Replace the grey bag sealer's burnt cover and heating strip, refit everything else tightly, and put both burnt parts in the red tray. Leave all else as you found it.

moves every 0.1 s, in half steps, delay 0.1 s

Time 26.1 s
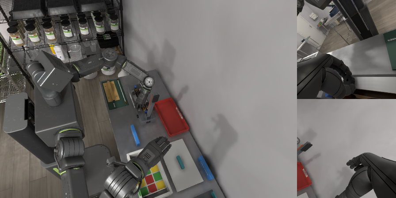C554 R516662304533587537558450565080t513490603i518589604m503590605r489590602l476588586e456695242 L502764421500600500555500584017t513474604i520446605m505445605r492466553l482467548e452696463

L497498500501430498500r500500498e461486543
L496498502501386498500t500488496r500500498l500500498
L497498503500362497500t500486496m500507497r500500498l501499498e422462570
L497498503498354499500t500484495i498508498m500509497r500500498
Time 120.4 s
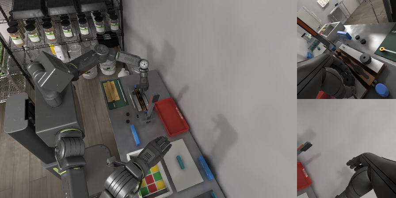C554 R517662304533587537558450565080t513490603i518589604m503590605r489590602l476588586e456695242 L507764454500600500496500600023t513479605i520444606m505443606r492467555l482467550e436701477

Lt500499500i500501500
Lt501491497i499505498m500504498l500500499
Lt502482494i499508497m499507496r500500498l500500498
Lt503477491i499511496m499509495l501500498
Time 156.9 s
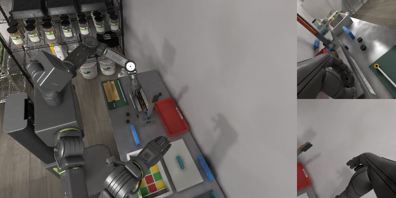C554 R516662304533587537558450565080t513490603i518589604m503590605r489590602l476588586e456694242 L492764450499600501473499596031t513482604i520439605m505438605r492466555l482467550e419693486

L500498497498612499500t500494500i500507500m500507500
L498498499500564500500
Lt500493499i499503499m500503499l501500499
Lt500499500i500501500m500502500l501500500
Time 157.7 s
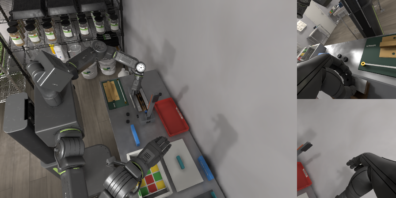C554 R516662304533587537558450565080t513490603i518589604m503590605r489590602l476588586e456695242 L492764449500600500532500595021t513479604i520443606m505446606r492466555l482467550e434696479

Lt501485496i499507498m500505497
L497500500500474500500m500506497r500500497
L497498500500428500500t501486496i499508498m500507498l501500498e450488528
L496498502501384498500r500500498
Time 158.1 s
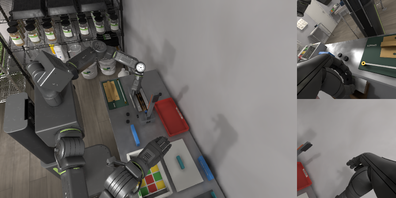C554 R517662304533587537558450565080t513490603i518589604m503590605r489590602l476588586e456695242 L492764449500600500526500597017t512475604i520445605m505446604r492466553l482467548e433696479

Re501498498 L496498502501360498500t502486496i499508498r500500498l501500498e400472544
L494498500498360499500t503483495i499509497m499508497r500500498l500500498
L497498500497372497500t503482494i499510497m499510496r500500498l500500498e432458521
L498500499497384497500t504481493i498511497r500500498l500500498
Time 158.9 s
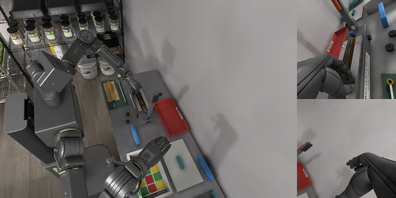C554 R516662304533587537558450565080t513490603i518589604m503590605r489590602l476588586e456694242 L492764449499600501411499546016t512475604i520445605m504447605r492466548l482467544e414682487

L497500497500402500500t504480493r500499499l500499499
L497498500501378498500
L498498499501358498500
L501498498501348496500e587530474
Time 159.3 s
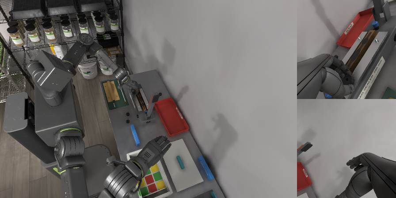C554 R516662304533587537558450565080t513490603i518589604m503590605r489590602l476588586e456694242 L492764449498600500401498490016t510474604i520445605m504446605r492465547l482465543e411690488

L501500496501348498500t506481493i499511496r499499499e622488452
L501500496501352498500t506483495i499509497m500508497e655424419
L500498497503388500500t502493498i499504499m500504499r500499500e628402420
L500496500t500501500i499500500m500501500r501501501e583420436
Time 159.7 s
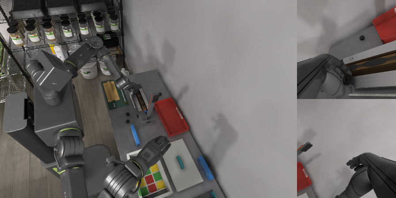C554 R516662304533587537558450565080t513490603i518589604m503590605r489590602l476588586e456694242 L492764449500600497443498418016t510474604i520445605m504445605r491464547l482465543e428689482

L499498502504474501500t500501500i500499500m500499500e538456464
L499498502503496503500t501502500i500498500m500499500
L496500502500536503500t502502500i500497500m500498500
L497500500500584503500t502505500i500496500m500496500e436512545
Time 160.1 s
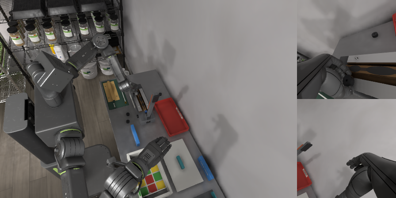C554 R516662304533587537558450565080t513490603i518589604m503590605r489590602l476588586e456694242 L492764449500600500458500409021t509477604i520443605m504444605r492465548l482465543e438679474

L496500499499624502500t502506500i500496500m501494499r499500503l501502502e388544573
L494500500500644500500t502504501m501496500r499501503l500502504e358574581
L493500505501650498500i501496500m501499500r499499504e361574565
L494500508500650497500r500501504
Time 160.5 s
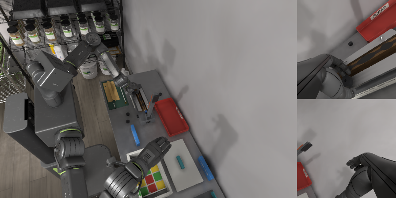C554 R516662304533587537558450565080t513490603i518589604m503590605r489590602l476588586e456694242 L492764448498600499410498457031t512483604i519440605m505438605r492466550l482467546e425684483

L496498507500634497500i500499500r500501504l501500501
L500498506498614496500i500501500m500499501l501500501
L505496504498594496500m500499501r500500502l501500501e507472495
L503496505500588497500l500500501
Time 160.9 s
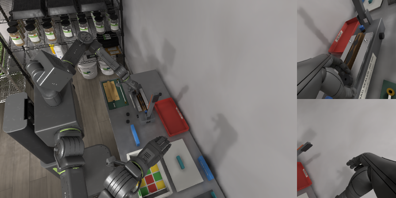C554 R516662304533587537558450565080t513490603i518589604m503590605r489590602l476588586e456694242 L491765449498600501405498531031t512483605i520438605m505440605r492467555l482467547e412686488

L502496504498592499500l500500502
L502496501497598500500m500498500
L500498500496610499500
L498498499496626499500e564544481
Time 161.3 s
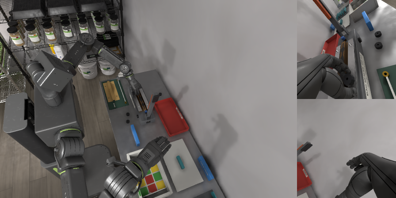C554 R516662304533587537558450565080t513490603i518589604m503590605r489590602l476588586e456694242 L492764450499600502434498575031t512483605i520439605m505439605r492466555l482467549e413689487

L498498499498640499500
L500496497498648499500e611522453
L500496497498628499500t500494500i500504500m500505500
L500498497499582502500i500510500m500511500e568500463
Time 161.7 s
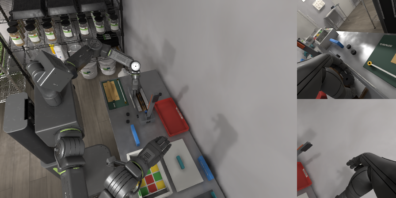C554 R516662304533587537558450565080t513490603i518589604m503590605r489590602l476588586e456694242 L492764450500600501507499600031t512482605i520439605m505438605r492466556l482467550e425695483

Lt500494500m500508500
Lt500495500i500505500m500506500
Lt501495499i499501500m500501499
Lt502486496i499505498m500505497r500500498l500500499
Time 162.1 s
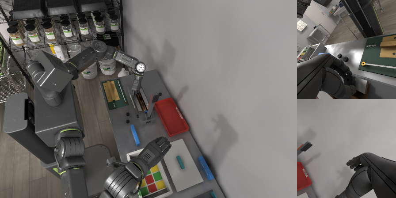C554 R516662304533587537558450565080t513490603i518589604m503590605r489590602l476588586e456694242 L492764449500600500532500595019t512478605i520446606m505446606r492466556l482467550e434695479

Lt502479492i498509496m499509495l501500498
Lt502478492i498511496m499511495r500500497
L497498500500496500500t502478492i498513496m500512495l501499498
L497498500501458498500r500500498l501500498
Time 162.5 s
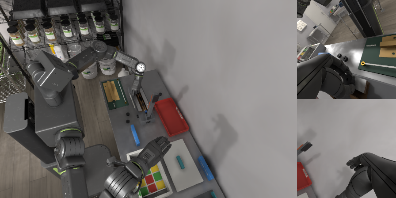C554 R517662304533587537558450565080t513490603i518589604m503590605r489590602l476588586e456694242 L492764449500600500532500595017t512475604i520445605m505446605r492466553l483467548e434695479

L496498502501410498500r500500498l500500498e432490537
L496498502501370498500t504480493i498511496m499510496r500500498l500500498
L495498503498356499500t504478492i498511496m499511496r500500498l500500498e401472539
L494498500497364497500r500500498
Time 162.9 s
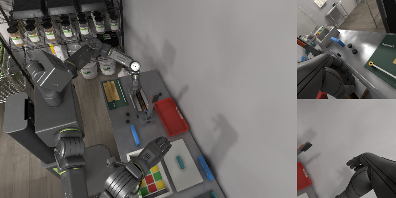C554 R516662304533587537558450565080t513490603i518589604m503590605r489590602l476588586e455694242 L492764449499600502482498598017t511476604i520446605m506447605r492466551l482467545e425694483

L496498499497378497500i498512496r500500498l500499499e442448516
L496500499498390499500r500499498l500499499
L496498499498402499500e491438495
L495498496498412499500e486474501
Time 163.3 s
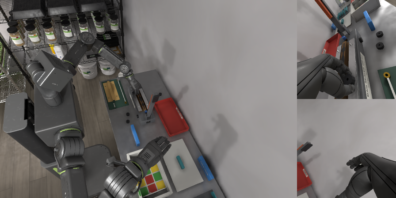C554 R516662304533587537558450565080t513490603i518589604m503590605r489590602l476588586e456694242 L492764450499600501422498563017t512475604i520446605m506447605r492466548l482466544e414686487

L494498495498420499500e477524509
L495500496498414499500e473562514
L497498497501394498500
L498498499501370498500
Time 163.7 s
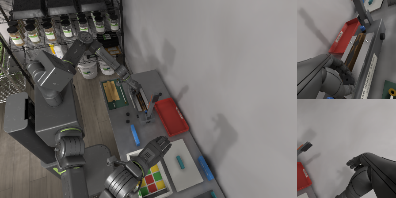C554 R517662304533587537558450565080t513490603i518589604m503590605r489590602l476588586e456694242 L492764449498600500402498519017t510475604i520446605m506446605r492466548l482466543e411686488

L500498497503354497500e572532480
L500498497503348497500t506478492r500499499l500499499e604512465
L501500493501350498500e637460440
L500498494503364500500t504485496i499508498m499508497e645410419
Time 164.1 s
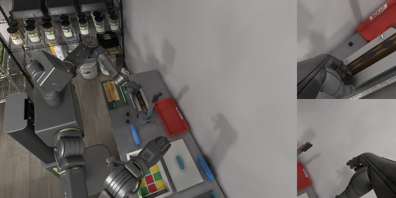C554 R516662304533587537558450565080t513490603i518589604m503590605r489590602l476588586e456694242 L492764449499600499420498441017t511475604i520446605m506446605r492465548l482465543e419693486

L500498497504408498500t501497499i500502499m500502499r500501500l500501501e614410424
Lt500501500i500499500m500501500r500501501e565434448
Lt500501500i500499500m500499500
L497498500502512501500t501502500i500498500m500499500e505478491
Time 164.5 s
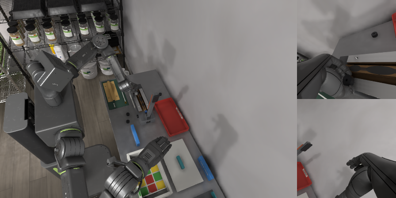C554 R517662304533587537558450565080t513490603i518589604m503590605r489590602l476588586e456694242 L492764449501600500458500409020t510477604i520445605m505444606r492466548l482466543e437681475

L496500502500558503500t500502500i500497500m500499500
L497500500499604502500t501506500i500494500m500495499r500500501l500500501e417520555
L496500502499636502500t501505500i500496500m500495499r500500503l501501502e368562582
L495498503498648499500t502504500m500497499r500501503l501501504e353584577
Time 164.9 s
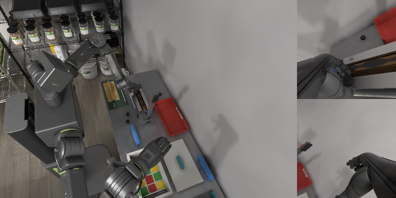C554 R517662303533587537558450565080t513490603i518589604m503590605r489590602l476588586e456694242 L492764448499600499429498429027t510480604i520442605m505440605r492466549l482466544e434678477

L495498509501652498500t502501500i500497500r500500505e373560555
L496498507501648496500
L499498504500628494500i500499500m500500501l500500501
L503496503498606496500i500501500m500499501r500500502l500500502
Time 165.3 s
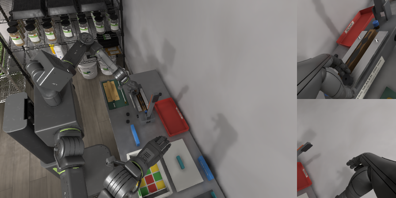C554 R516662304533587537558450565080t513490603i518589604m503590605r489590602l476588586e456694242 L491764449497600501400497508031t512483604i520438605m505440604r492466554l482467548e413688487

L505496504498590496500m500499501e504494498
L505496504500590497500e500538503
L500498503498600499500l500500501
L497498503498604499500t500498500i500502500m500502500
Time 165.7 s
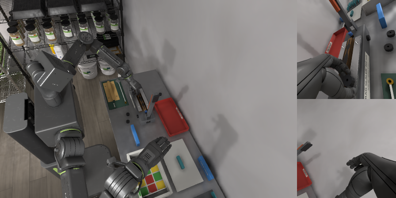C554 R517662304533587537558450565080t513490603i518589604m503590605r489590602l476588586e456694242 L492764449499600502419498559031t513483604i520439605m505440605r492466555l482467550e412686488

L497496500496578499500t500492500i500507500m500505500
Lt500490500i500510500m500505500
L498498496498516499500t500496500i500502500m500505500
Lt500501500i500497500m500505500
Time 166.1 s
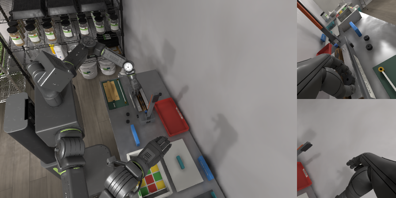C554 R517662304533587537558450565080t513490603i518589604m503590605r489590602l476588586e456695242 L492764449499600500449500586020t513476605i520444606m505444605r492466555l482467550e415694487

Lt500496499i500503499m500501499
Lt501487497i499508499m500504498r499500498l500500498
Lt502485496i499509498m500505497l501500498
Lt501488496m500505498r500500497
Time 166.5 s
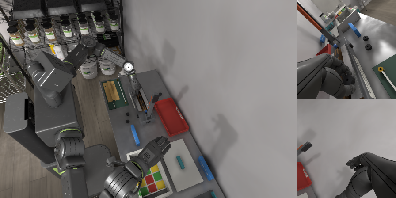C554 R516662304533587537558450565080t513490603i518589604m503590605r489590602l476588586e456695242 L492764449500600500451500587018t512476604i520445606m505445605r492466554l482467549e415694487

L497500500500480500500t502485496i499508498m500506498l501500498
L497500500500444500500t502484495r500500498
L497500500500412500500m500506498r500500498l500500498
L496500499500398500500t502484495i498509497m500507497r500500498l500500498e471472507
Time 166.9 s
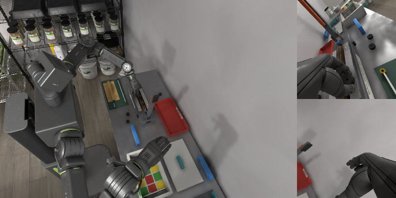C554 R516662304533587537558450565080t513490603i518589604m503590605r489590602l476588586e456695242 L492764449499600501436499577017t512475604i521445606m505445605r492466552l483467547e414694487

Re498498499 L495500496498398499500t503482494i498511497m500508497r500500498e472498505
Re497498497 L497500497498398499500t503480493i498512496m499510496r500500498l500500498e475532505
L497500497498384499500t504479492r500500498l500499498
L498498499501366498500t506479492r500499498
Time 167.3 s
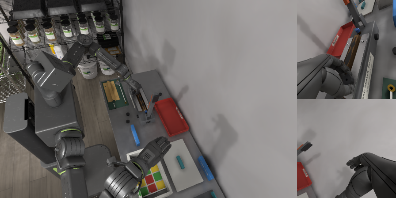C554 R517662304533587537558450565080t513490603i518589604m503590605r489590602l476588586e455694242 L492764449498600500404498529016t510474604i521446605m505445605r492467550l482467545e409692489

L500498500503352497500
L501498498503348497500e594516472
Re500496497 L501500496500354497500e630462455
Re506504502 L501500496500362500500i497512496r499499499l500499499e655392429
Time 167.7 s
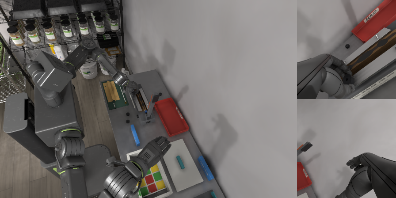C554 R516662304533587537558450565080t513490603i518589604m503590605r489590602l476588586e455694242 L492764449499600499414498449016t512474604i521446605m504445605r492466548l482466544e415699487

L500496500503386500500e642370416
L499486502506426502500e595394431
L497484503e545438459
L497486503
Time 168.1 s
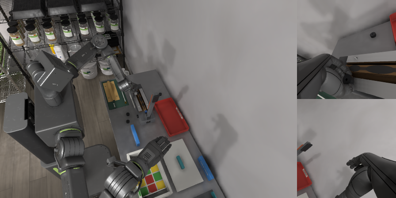C554 R517662304533587537558450565080t513490603i518589604m503590605r489590602l476588586e456695242 L492763448500600499458499409016t511474604i520445605m504445605r491465547l482465543e436682476

hold
hold
L497500500500500500500
hold
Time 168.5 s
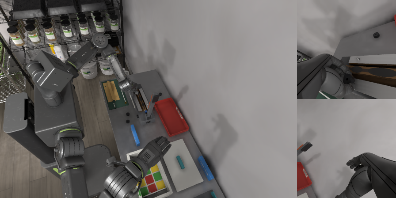C554 R516662304533587537558450565080t513490603i518589604m503590605r489590602l476588586e456695242 L492762449500600500460499408016t514474604i520445605m504446605r491465547l482465543e438678474

hold
R493526520497494500500t500502501i500498501m500498500r500498500l500499501 L494470513500516500500t501480493i498514496r500499500e478472507
R489556541495490503500t500505501i500495501m500495500r500495500l500497502 L491446532500534500500e442456525
R485588564490484505500t500504501m500495500r500495500 L485452571500562500500e390472556
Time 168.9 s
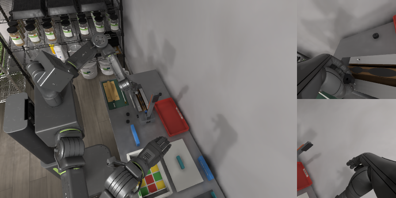C554 R516664305533587537557451566080t513491604i518588605m503589605r489589602l476587586e456695242 L492760449500600500456500410016t514474604i520445606m504446605r491465547l482465543e438678474

R483602575488480505500t500506500i500495500m500495500r500495500l500497502 L476480603500580500500e343528580
R483610582486478507500t500506500i500495500m500495500r500495500l500497502 L472506629500594500500e311574584
R483614585486478507500t500505500i500495500m500495500r500495500l500496502 L469520639500598500500e312596564
R484612581488478508500t500506500i500495500m500495500r500495500l500496502 L469522642500596500500e337590538
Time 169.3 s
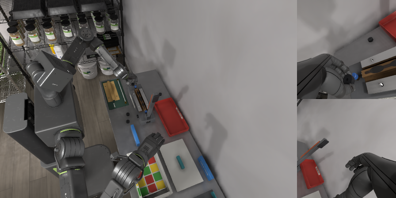C554 R514681317526590534551457575070t513498604i518580605m503582605r490582602l476583589e454698241 L489757466499600499421498439016t513475604i520446606m504446605r491464547l482465543e415678485

R485610576489480507500t500506500i500495500m500495500r500495500l500496502 L469522636501592498500e379564516
R486602569490480505500t500505500i500495500m500495500r500495500l501496502 L473528624500586497500e428538505
R487596565490482505500t500505500i500495500m500495500r500495500l501496502 L478536610501582496500e469532503
R487594565490482505500t500505500i500495500m500495500r500495500l500496501e518490507 L485548592501578496500e503536500
